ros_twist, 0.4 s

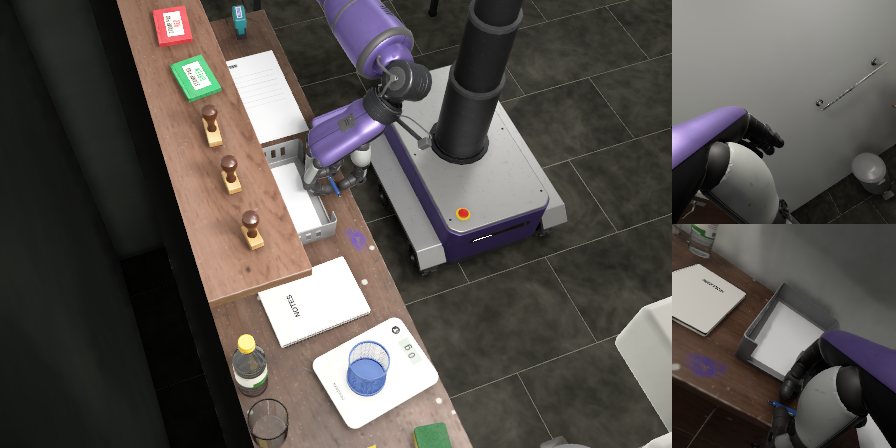R 383 -619 7, 3 -4 -100, -9 -100 4, 3, tips 29 61 195, 33 104 198, 8 76 130, -17 70 116, -37 68 104. L 790 -13 667, 0 0 -100, -100 0 0, 168, tips 26 19 216, 37 -182 218, 7 -183 219, -22 -184 213, -49 -181 180. Camera 1342 -1041 1506, -49 22 -85, 36 93 3

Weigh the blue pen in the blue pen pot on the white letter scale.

right_twist: {linear: {x: 0.001, y: 0.001, z: -0.011}, angular: {x: 0.00, y: 0.00, z: 0.00}}
right_gripper: {position: 0.003}
right_thumb: {thumb_x: 0.000, thumb_y: 0.000, thumb_z: 0.000}
right_index: {index_x: 0.000, index_y: 0.000, index_z: 0.000}
right_middle: {middle_x: 0.000, middle_y: 0.000, middle_z: 0.000}
right_ring: {ring_x: 0.000, ring_y: 0.000, ring_z: 0.000}
right_little: {little_x: 0.000, little_y: 0.000, little_z: 0.000}
left_twist: {linear: {x: 0.000, y: 0.000, z: 0.000}, angular: {x: 0.00, y: 0.00, z: 0.00}}
left_gripper: {position: 0.168}
left_thumb: {thumb_x: 0.000, thumb_y: 0.000, thumb_z: 0.000}
left_index: {index_x: 0.000, index_y: 0.000, index_z: 0.000}
left_middle: {middle_x: 0.000, middle_y: 0.000, middle_z: 0.000}
left_ring: {ring_x: 0.000, ring_y: 0.000, ring_z: 0.000}
left_little: {little_x: 0.000, little_y: 0.000, little_z: 0.000}
